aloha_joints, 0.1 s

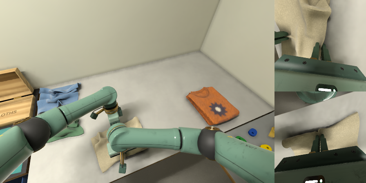R joints 41 7 -84 90 67 -105 101, 312 37 820, 7 2 -100, -25 97 0, 5. L joints 55 10 -77 56 98 -98 -2, 441 72 817, -26 -7 -96, 94 23 -26, 10. Torso joints 424. Base. Head -6 49. Camera 117 -8 1459, 66 -7 -75, -10 -100 0
[0.960, 0.171, -1.341, 0.977, 1.715, -1.706, -0.042, 0.09, 0.724, 0.114, -1.474, 1.573, 1.177, -1.832, 1.757, 0.04, 0.424, 0.000, 0.000, 0.000, -0.100, 0.850]

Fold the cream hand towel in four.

[0.959, 0.167, -1.340, 0.965, 1.714, -1.703, -0.051, 0.05, 0.725, 0.114, -1.474, 1.569, 1.177, -1.830, 1.754, 0.03, 0.424, 0.000, 0.000, 0.000, -0.100, 0.850]
